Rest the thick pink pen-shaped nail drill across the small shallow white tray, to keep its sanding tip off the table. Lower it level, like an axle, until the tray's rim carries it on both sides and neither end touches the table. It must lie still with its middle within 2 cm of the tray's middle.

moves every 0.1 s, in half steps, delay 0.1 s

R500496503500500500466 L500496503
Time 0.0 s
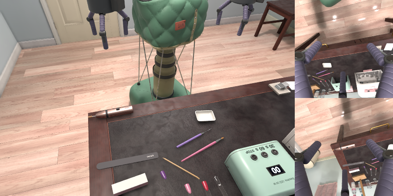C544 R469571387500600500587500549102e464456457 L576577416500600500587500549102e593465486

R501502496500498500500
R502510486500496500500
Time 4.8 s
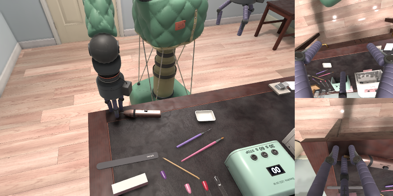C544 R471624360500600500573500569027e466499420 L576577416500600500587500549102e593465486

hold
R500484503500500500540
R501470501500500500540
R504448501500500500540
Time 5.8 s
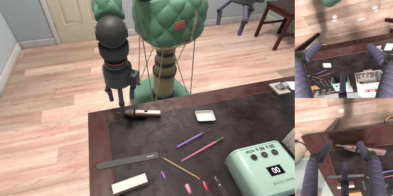C544 R479613360500600500580500561068e470491423 L577577416500600500587500549102e593465486

R582510497500524500500
R565526497500516500500
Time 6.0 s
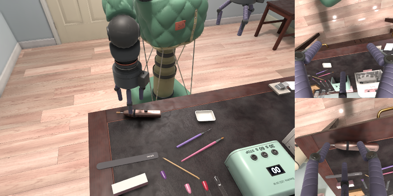C544 R488613359500600500586500551068e475492421 L577577416500600500587500549102e593465486

R545540498
R523546499
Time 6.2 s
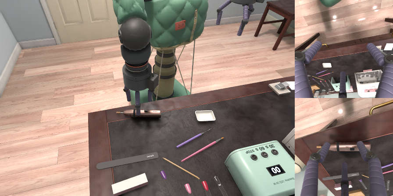C544 R493616359500600500588500547068e478494419 L577577416500600500587500549102e593465486

R509544502499500499500
R501532501
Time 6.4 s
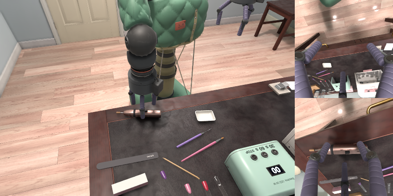C544 R495620358500600500589500546068e479497418 L576577416500600500587500549102e593465486

R500520503
hold
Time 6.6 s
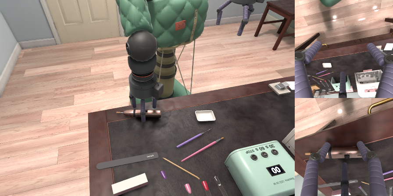C544 R495623358500600500589500546068e479498418 L576577416500600500587500549102e593465486

R502502504
hold
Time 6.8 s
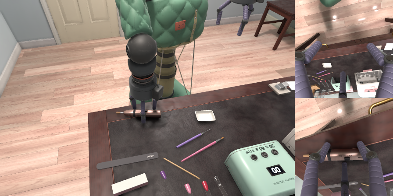C544 R495624359500600500589500546068e479499417 L576577416500600500587500549102e593465487

R500496503500500500460
R500496503500500500460
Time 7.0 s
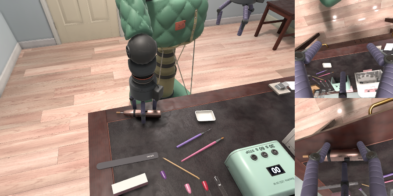C544 R495624359500600500589500546068e479499417 L577577416500600500587500549102e593465487

R501496501500500500460
R501496501500500500460
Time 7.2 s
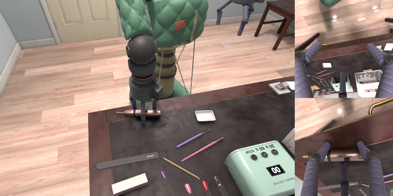C544 R495624359500600500589500546062e479499417 L576577416500600500587500549102e593465486

hold
hold
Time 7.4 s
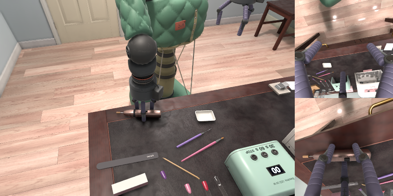C544 R495624359500600500589500546036e479500417 L576577416500600500587500549102e593465486

hold
hold
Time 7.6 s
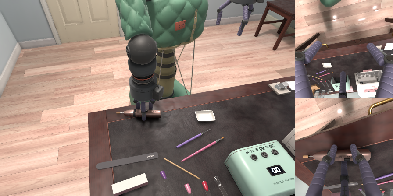C544 R495624358500600500589500546035e479500417 L576577416500600500587500549102e593465486

R500490503
R502482504
R506468503500504500500
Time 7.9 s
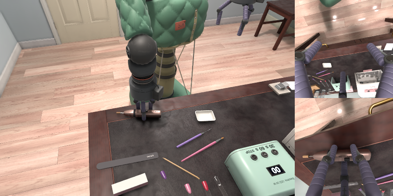C544 R495624358500600500589500546035e479499417 L576577416500600500587500549102e593465486

R511456502500508500500
R521448501500520500500
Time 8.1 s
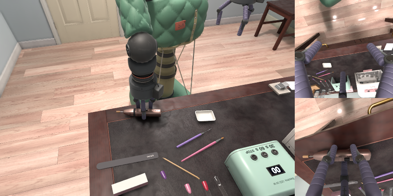C544 R496622359500600500589500545035e479497418 L576577416500600500587500549102e593465486

R531444499500532500500
R544448497500542500500
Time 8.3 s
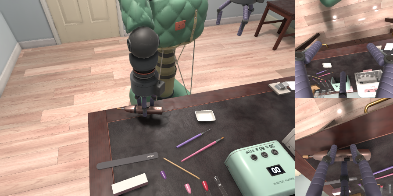C544 R497617358500600500592500540035e480494419 L576577416500600500587500549102e593465486

R555456496500546500500
R562466495500548500500
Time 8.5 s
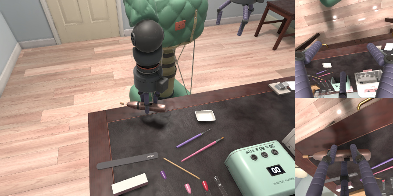C544 R501613358500600500596500528035e482492420 L576577416500600500587500549102e593465486

R566476496500546500500
R568484494500546500500
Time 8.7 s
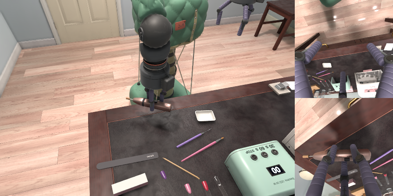C544 R506611357500600500599500514035e485492420 L577577416500600500587500549102e593465486

R569488496500546500500
R571490494499548499500
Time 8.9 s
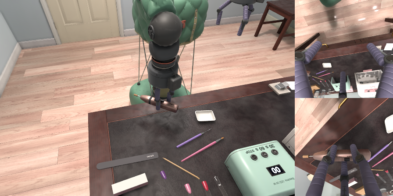C544 R512610357500600500600500501035e488492419 L576577416500600500587500549102e593465486

R569492496499548499500
R569494496499546499500
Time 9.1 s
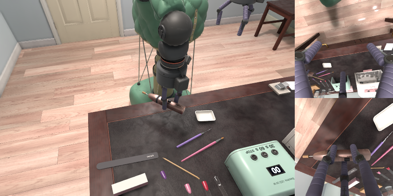C544 R518610356500600500599500487035e492493419 L576577416500600500587500549102e593465486

R569496496500546500500
R569496493500546500500
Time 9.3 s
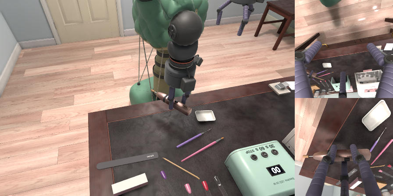C544 R524610356500600500596500474035e495494418 L576577416500600500587500549102e592465486

R571498494500548500500
R569500493499548499500
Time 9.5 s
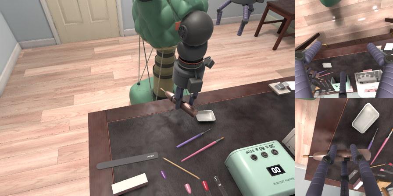C544 R530610355500600500592500461035e499496418 L576577416500600500587500549102e592465486

R569504493497546500500
R566508496497546500500
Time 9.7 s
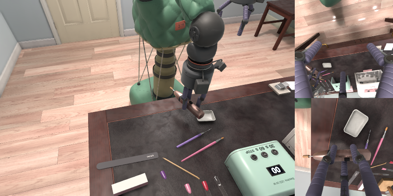C544 R535610354500600500585500448035e502498417 L577577416500600500587500549102e592465486

R564512496500546500500
R555516496500548500500
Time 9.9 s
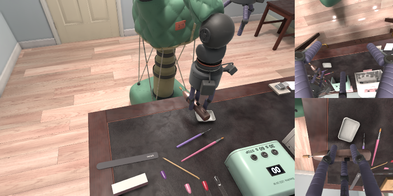C544 R541611354500600499578500437035e506501417 L576577416500600500587500549102e592465486

R544518497500546500500
R530516500499540499500
